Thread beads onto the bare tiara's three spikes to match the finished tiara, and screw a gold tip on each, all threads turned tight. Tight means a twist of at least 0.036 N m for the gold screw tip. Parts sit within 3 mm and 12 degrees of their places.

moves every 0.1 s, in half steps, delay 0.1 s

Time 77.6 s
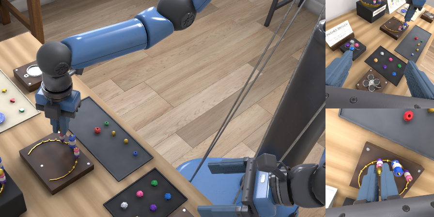C547 R459703413500600500598500479011e525635458 L541667353418553523527499596094e634660401

R500506500
R500506500
R500504500
R500504500
R500504500
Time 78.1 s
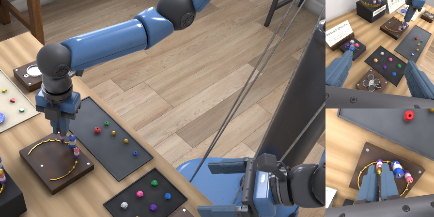C547 R459705413500600500598500479011e525634458 L541667353418553523527499596094e634660401

R500502500
hold
hold
R500502500500546500500
R500502500500590500500
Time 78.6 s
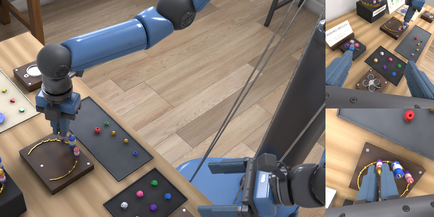C547 R459705413500600500597500474011e524634458 L541667353418553523527500596094e634660401

R500502500500604500500
R502502501500608500500
R502502501500608500500
R502502501501608498500
R503502499501608498500
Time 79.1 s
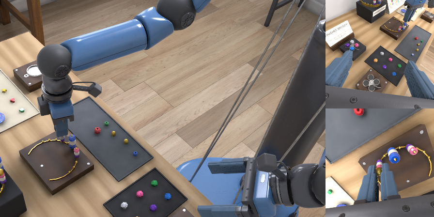C547 R459705413500600500531500405011e525634458 L541667353418553523527499596094e634660401

R501502498500608500500
R500502500500606500500
R500502500499606502500
R501502498499606502500
R501502498500606500500
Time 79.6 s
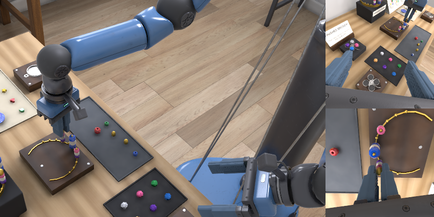C547 R459705414500600501435500424011e524634457 L541667353418553523527500596094e634660401

R499502497498608499500
R499502497498606499500
R499502497499606502500
R499502497499606502500
R499502497500606500500
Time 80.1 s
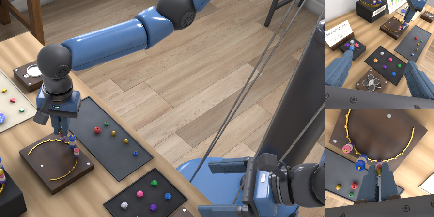C547 R459705414500600500401500516011e524634458 L541667353418553523527500596094e634660401

R497502497500600500510
R497502497500566500507
R497502497499526502500
R497502497499506502500
hold
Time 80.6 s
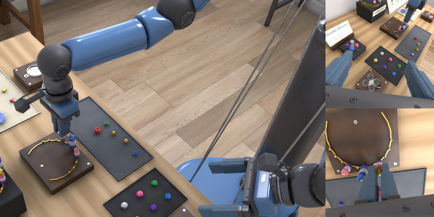C547 R459705413500600500429500570014e524634457 L541667353418553523527500596094e634660401

hold
hold
hold
hold
hold
